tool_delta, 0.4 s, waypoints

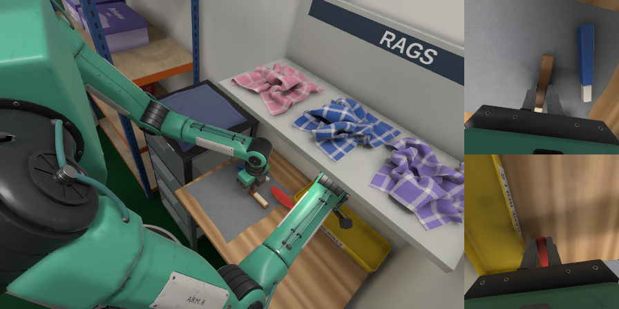R 317 720 355, 0 100 0, -76 1 -65, 19. L 134 751 483, 0 100 0, 77 0 64, 19. Base. Camera 1575, 7 76 65, 100 -9 0

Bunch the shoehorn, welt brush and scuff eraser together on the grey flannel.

R500500500500500500481 L534490502500500500492 B500500500
